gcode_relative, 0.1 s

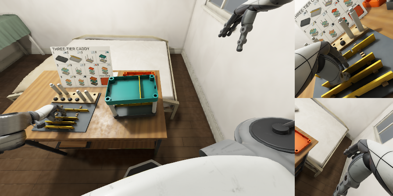R 443 -459 444, 0 0 -100, 95 -30 0, 104, tips 9 -10 133, 25 112 135, 6 113 135, -11 113 131. L 581 393 38, 10 -3 -99, -94 33 -10, 13, tips 16 -36 134, 25 -65 135, 7 -65 135, -11 -43 71. Base. Head -17 52. Camera 126 -22 626, 59 -18 -79, -30 -96 0

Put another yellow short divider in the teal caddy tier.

T2 G91 G1 X0.0 Y0.0 Z0.0 A0.0 B0.0 C0.0 S12.9
T2 M100 (middle) 0.0 1.0 0.0
